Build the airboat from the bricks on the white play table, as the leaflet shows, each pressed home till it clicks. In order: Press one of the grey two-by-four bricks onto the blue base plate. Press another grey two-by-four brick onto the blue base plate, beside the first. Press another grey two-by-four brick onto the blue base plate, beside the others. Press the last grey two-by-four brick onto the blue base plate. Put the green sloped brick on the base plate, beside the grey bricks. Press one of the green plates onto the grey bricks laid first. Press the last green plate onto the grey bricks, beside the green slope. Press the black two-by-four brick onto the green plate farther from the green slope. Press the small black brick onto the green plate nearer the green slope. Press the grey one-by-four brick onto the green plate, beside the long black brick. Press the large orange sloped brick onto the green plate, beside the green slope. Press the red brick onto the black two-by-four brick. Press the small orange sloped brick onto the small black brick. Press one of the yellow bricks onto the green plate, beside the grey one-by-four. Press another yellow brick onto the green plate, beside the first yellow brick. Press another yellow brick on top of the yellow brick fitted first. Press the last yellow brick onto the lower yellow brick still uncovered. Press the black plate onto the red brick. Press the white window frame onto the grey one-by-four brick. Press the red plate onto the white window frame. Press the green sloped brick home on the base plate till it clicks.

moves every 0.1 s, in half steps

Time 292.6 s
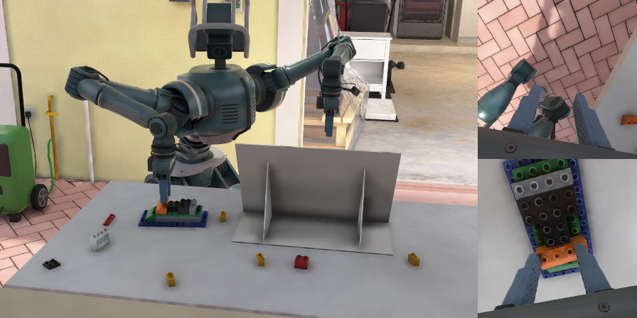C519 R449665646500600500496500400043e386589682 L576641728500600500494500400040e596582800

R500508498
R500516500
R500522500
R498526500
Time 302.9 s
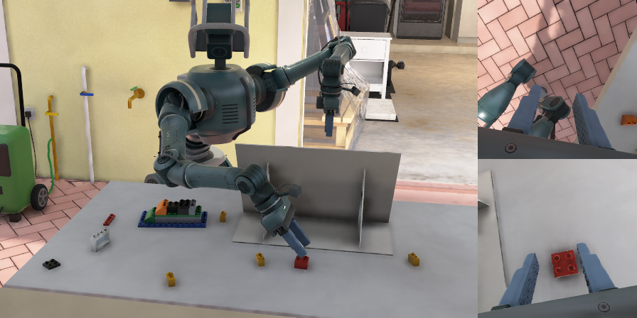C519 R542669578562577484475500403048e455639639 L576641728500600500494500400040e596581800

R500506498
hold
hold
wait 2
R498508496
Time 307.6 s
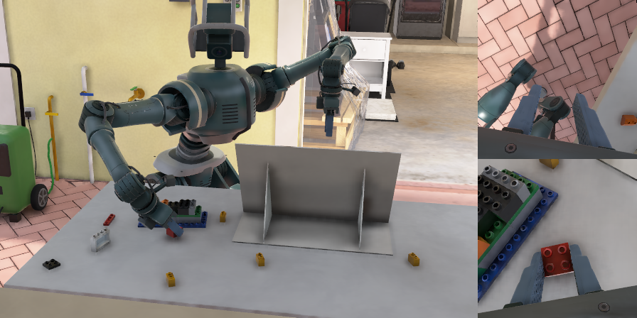C519 R459676618545576546571500430031e401608655 L576641728500600500494500400040e596582800

R500510500
R500506500
hold
hold
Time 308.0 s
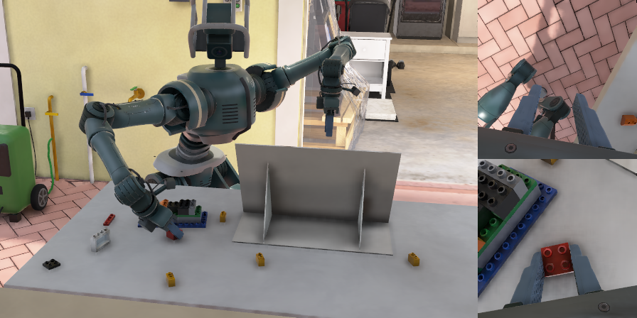C519 R459678618545577546571500430031e402609654 L576641728500600500494500400040e596582800

hold
R500500500500500500515
hold
hold
hold
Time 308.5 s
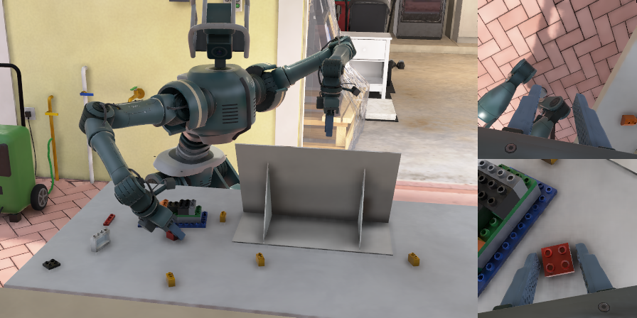C519 R459678618545577546571500430046e402609654 L576641728500600500494500400040e596582800

hold
hold
R500486500
R500464500
R500444498498500502500
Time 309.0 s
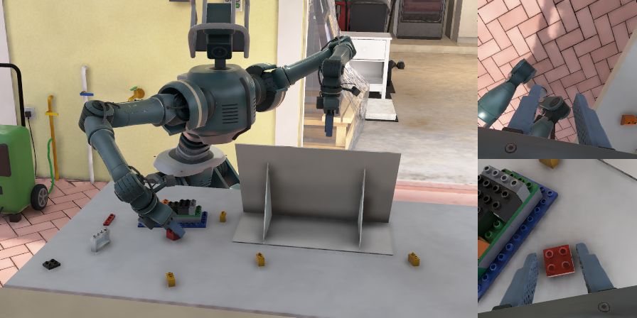C519 R459674618545577546571500429046e401607655 L576641728500600500494500400040e596582800

R500432498494500504500
R498438498488500510500
R498460498482500518500
R498480496476500524500
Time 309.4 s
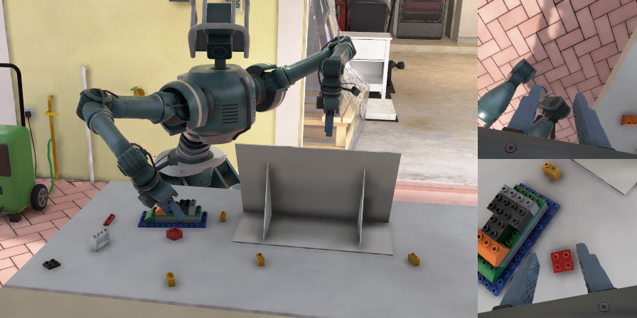C519 R458663618539584539571500429046e400599658 L576641728500600500494500400040e596582800

R498486496474500524500
R500490500474500524500e496474514
R504502504474500526500e500476510
R504510502474500526500
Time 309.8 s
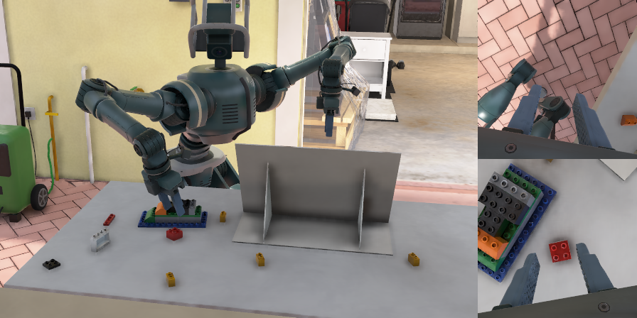C519 R458661618522595521571500429046e399593661 L576641728500600500494500400040e596582800

R500518500474500526500
R496522498476500524500
R496526496478500522500
R496528496482500516500
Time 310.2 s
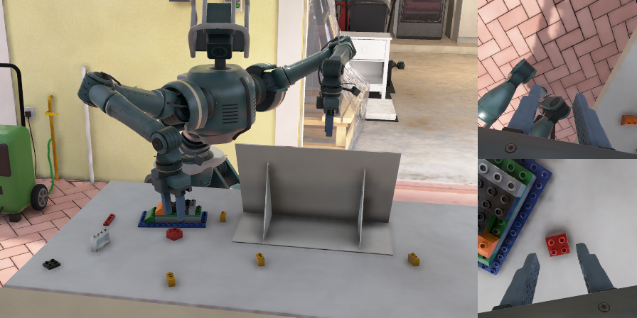C519 R458665617506600506571500429046e401589661 L576641728500600500494500400040e596581800

R498534498
R498528500498500502500
hold
R500502500
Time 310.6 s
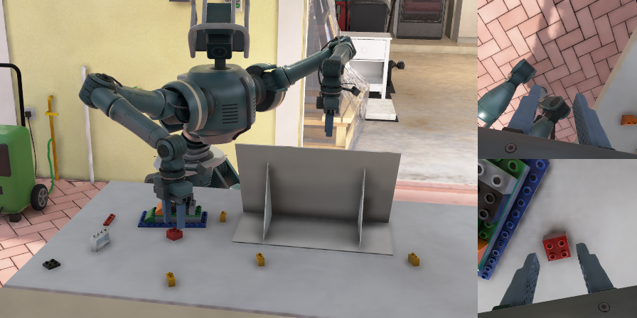C519 R458671617500600500571500429046e402589660 L576641728500600500494500400040e596581800

R500500500
hold
R500512500
R500534500
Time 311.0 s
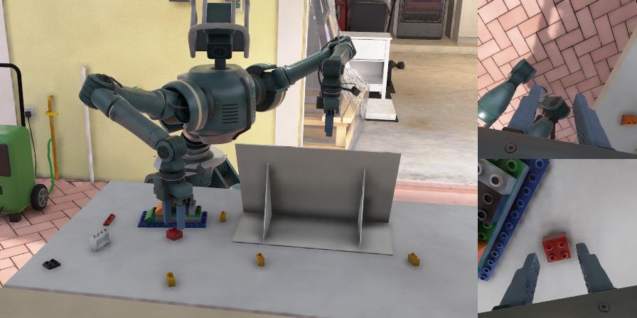C519 R458673617500600500571500429046e402590659 L576641728500600500494500400040e596581800

R498542500
R498532500
R500516500
R500508500
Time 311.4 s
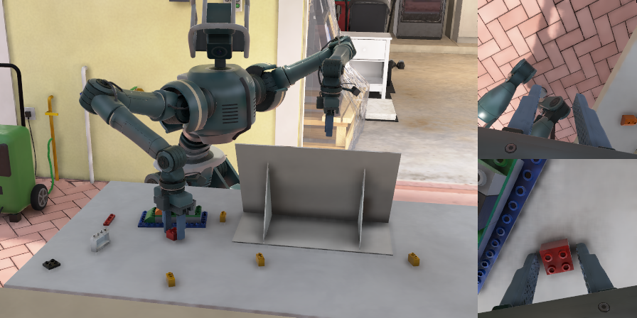C519 R458679617500600500571500429046e403593658 L576641728500600500494500400040e596581800

R500502500
hold
R500500502500500500460
R500500502500500500460
R500500500500500500460
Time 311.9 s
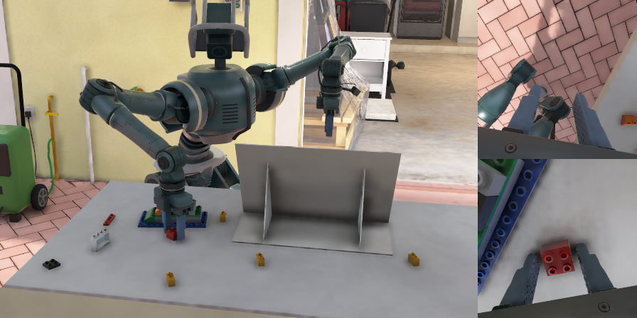C519 R458679617500600500571500429046e403593658 L576641728500600500494500400040e596581800

hold
hold
R500500500500500500461
hold
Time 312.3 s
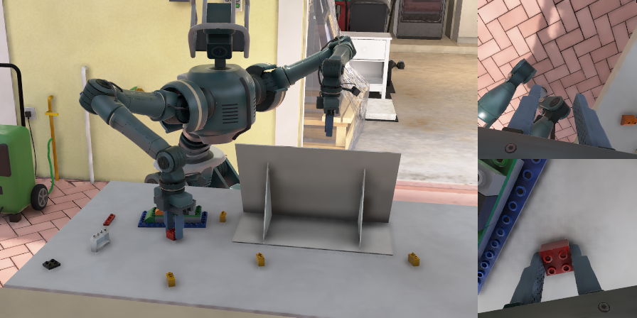C519 R458679617500600500571500429031e403593658 L576641728500600500494500400040e596581800

hold
R500488500500504500500
R500468502500514500500
R502450504500524500500
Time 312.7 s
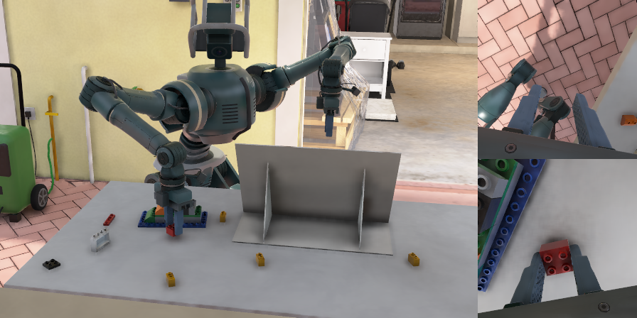C519 R458674617500600500566500425031e403591659 L576641728500600500494500400040e596581800

R502442508500530500500
R504442518500532500500
R506446528500534500500
R506456540500534500500
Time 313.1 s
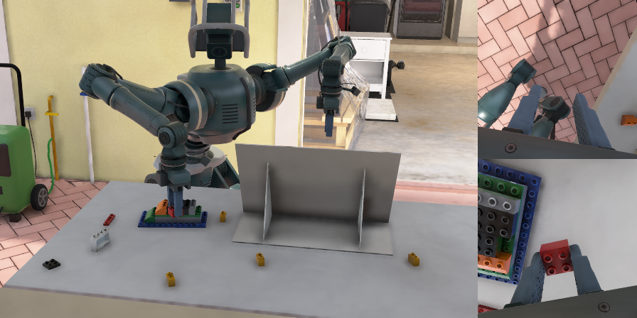C519 R458664621500600500548500412031e402583663 L576641728500600500494500400040e596581800

R509468550500534500500
R511480558502534500500
R511492560502534500500e504464528
R511502562500534500500
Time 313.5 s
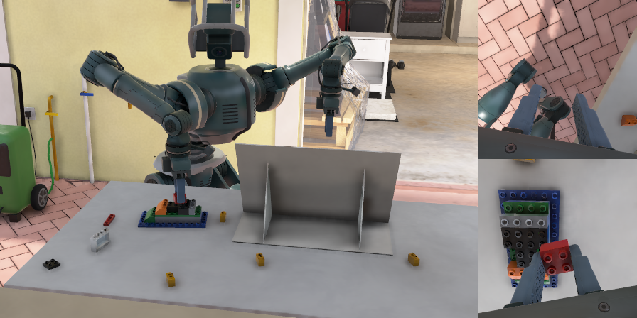C519 R460659634500600500521500402031e402575670 L576641728500600500494500400040e596582800

R511508560500534500500
R509514550500530498500
R504520536502524500500
R502518518502514500500
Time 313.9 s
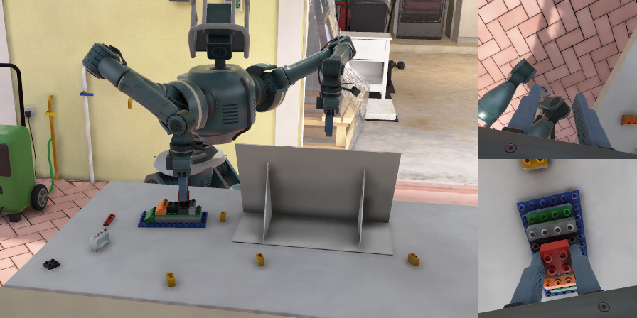C519 R462663644500600500501500400031e403571673 L576641728500600500494500400040e596582800

R502508506500506500500
hold
hold
R500500500
R500504500
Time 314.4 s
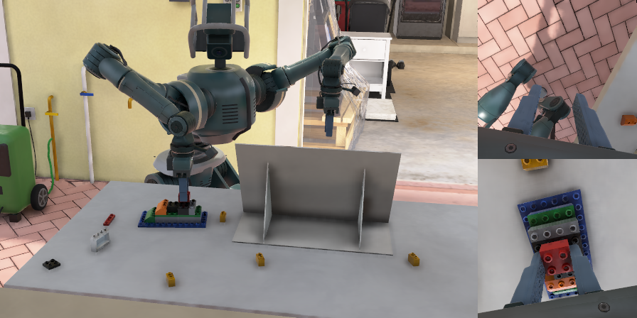C519 R462663644500600500500500400031e404571673 L576641728500600500494500400040e596582800

R500510500
R500514500
R500512500
R500512500
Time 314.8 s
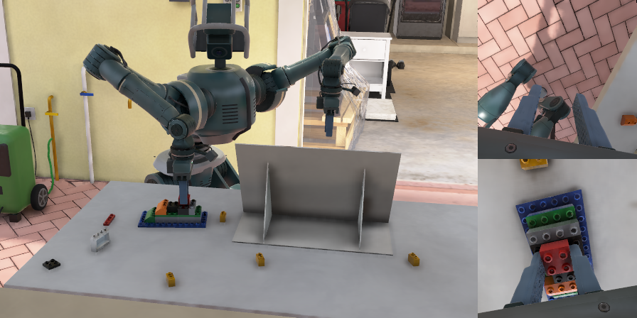C519 R462665644500600500500500400031e404571671 L576641728500600500494500400040e596582800

R500514500
R498520500
R498526500
R498522500500500500500
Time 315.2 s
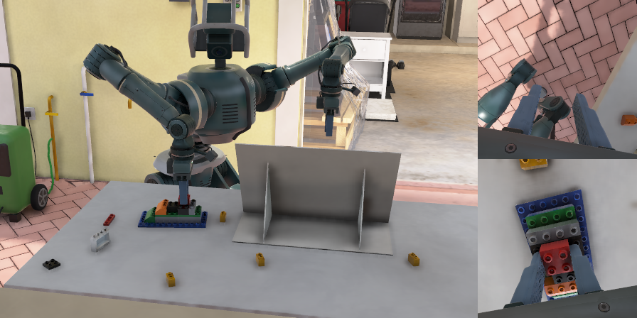C519 R462665644500600499500499400031e404572671 L576641728500600500494500400040e596582800

R500512500
R500506500
hold
hold
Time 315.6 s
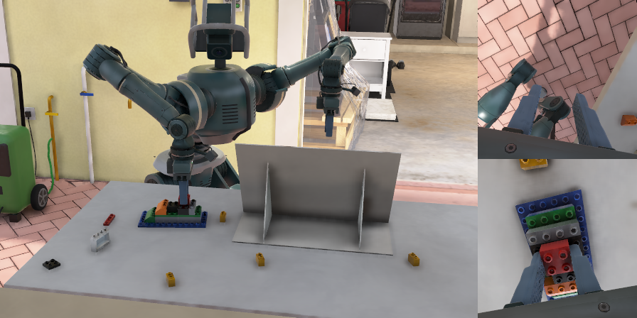C519 R462665644500600499500499400031e404572671 L576641728500600500494500400040e596582800

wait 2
R500498500
R500494500
R500492500
hold
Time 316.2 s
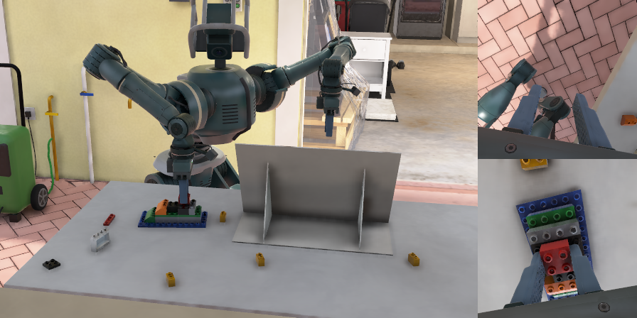C519 R462664644500600499500499400031e404571672 L576641728500600500494500400040e596582800

R498502498
R498506498
R500508500
R500510500
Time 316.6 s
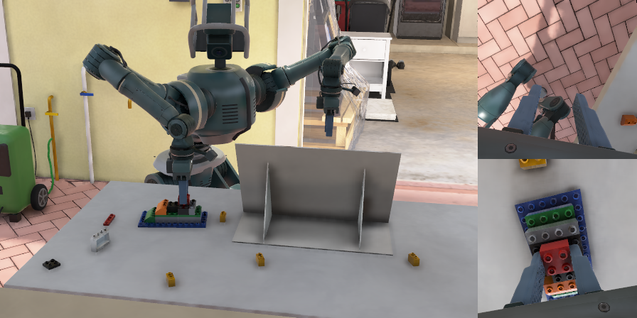C519 R462665644500600499500499400031e404571672 L576641728500600500494500400040e596582800

R500512500
R500516500
R500520500
R500518500
